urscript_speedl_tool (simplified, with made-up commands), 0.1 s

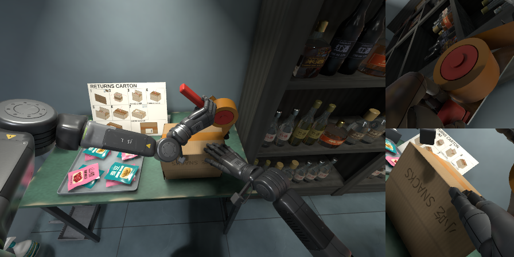R 106 566 359, -21 92 32, -54 -38 75, 29, tips 56 104 75, 27 143 97, 5 153 102, -17 144 98, -40 122 85. L 37 352 494, 6 -9 99, -97 21 8, 14, tips 21 -34 123, 18 -67 126, 4 -60 125, -11 -53 119, -27 -56 108. Base. Head 2 43. Camera 1467, 0 69 73, 100 0 0

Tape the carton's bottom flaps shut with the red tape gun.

right: speedl(in_tool([0.000, 0.000, 0.000, 0.00, 0.00, 0.00]), a=5)
right: rq_move(216)
right: set_thumb([0.000, 0.000, 0.000])
right: set_index([0.000, 0.000, 0.000])
right: set_middle([0.000, 0.000, 0.000])
right: set_ring([0.000, -0.003, 0.012])
right: set_little([0.000, 0.000, 0.000])
left: speedl(in_tool([0.008, -0.061, 0.013, 0.00, 0.04, 0.46]), a=5)
left: rq_move(255)
left: set_thumb([0.000, 0.000, 0.000])
left: set_index([0.000, 0.000, 0.000])
left: set_middle([0.000, 0.000, 0.000])
left: set_ring([0.000, 0.000, 0.000])
left: set_little([0.000, 0.000, 0.000])
set_base([0.000, 0.000, 0.00])
set_head([0.00, 0.00])
